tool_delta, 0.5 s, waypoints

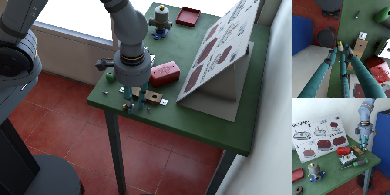R -33 688 542, -1 100 0, -54 0 84, 29. Camera 706, 1 77 64, 100 -1 0

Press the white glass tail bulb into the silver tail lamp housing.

R500500500500500500493
